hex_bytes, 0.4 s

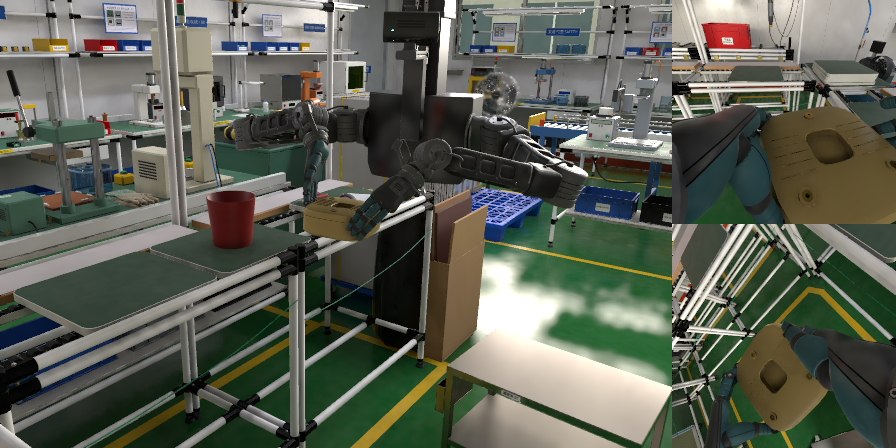R 13 320 1359, 73 33 -59, -57 77 -28, 30, tips 55 104 74, 27 143 97, 4 154 101, -18 145 97. L 68 394 1287, -51 82 26, 45 0 89, 96, tips 2 26 114, 20 -123 113, 4 -119 117, -12 -115 116. Base. Camera 1442, 0 30 96, 100 -1 0

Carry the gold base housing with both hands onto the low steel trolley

800800800800800800D7A8008008008008008008007F08028008008008008008008008008000008008008008008008008008008008008008002428F5B31
